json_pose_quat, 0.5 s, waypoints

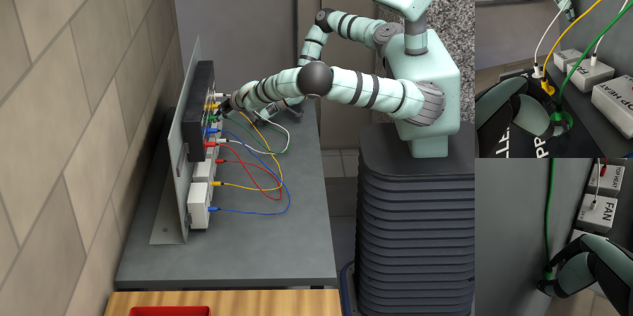R 541 -336 11, 60 -51 -62, 65 76 0, 15, tips 13 20 104, 13 58 105, 6 36 62. L 645 0 219, 78 -1 -63, 1 100 0, 12, tips 13 -23 104, 13 -56 105, 5 -37 61. Base. Camera 419 1623 1117, 9 -83 -54, -100 -6 -7
{"right": {"position": [0.541, -0.336, 0.011], "rotation": [0.410, 0.310, 0.845, -0.151], "gripper": 0.015, "thumb": [0.013, 0.020, 0.104], "index": [0.013, 0.058, 0.105], "middle": [0.006, 0.036, 0.062]}, "left": {"position": [0.645, 0.000, 0.219], "rotation": [0.433, 0.004, 0.902, -0.001], "gripper": 0.012, "thumb": [0.013, -0.023, 0.104], "index": [0.013, -0.056, 0.105], "middle": [0.005, -0.037, 0.061]}, "base": [0.000, 0.000, 0.000]}

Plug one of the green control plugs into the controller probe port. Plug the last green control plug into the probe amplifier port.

{"right": {"position": [0.541, -0.335, 0.010], "gripper": 0.000, "thumb": [0.014, 0.036, 0.101], "index": [0.014, 0.045, 0.102], "middle": [0.006, 0.037, 0.062]}, "left": {"position": [0.646, 0.000, 0.218], "gripper": 0.011, "thumb": [0.013, -0.022, 0.104], "middle": [0.005, -0.037, 0.062]}}
